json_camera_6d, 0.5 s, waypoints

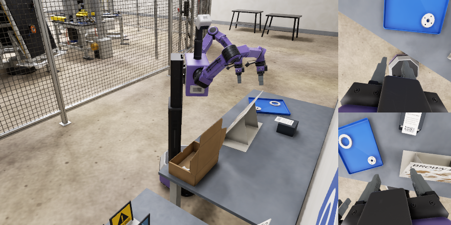R 661 -225 1773, 20 89 42, -26 46 -85, 76. L 605 -272 2113, 20 89 42, -26 46 -85, 39. Base. Camera 1733, 0 -88 -47
{"right": {"position": [0.661, -0.225, 1.773], "rotation": [0.946, -0.058, -0.318, -0.257, 0.461, -0.849], "gripper": 0.076}, "left": {"position": [0.605, -0.272, 2.113], "rotation": [0.945, -0.059, -0.321, -0.260, 0.458, -0.850], "gripper": 0.039}, "base": [0.000, 0.000, 0.000]}

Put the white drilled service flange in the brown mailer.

{"right": {"position": [0.660, -0.225, 1.772], "rotation": [0.946, -0.060, -0.319, -0.257, 0.461, -0.849], "gripper": 0.076}, "left": {"position": [0.603, -0.272, 2.112], "rotation": [0.945, -0.060, -0.322, -0.260, 0.459, -0.850], "gripper": 0.039}, "base": [0.097, 0.003, 0.068]}
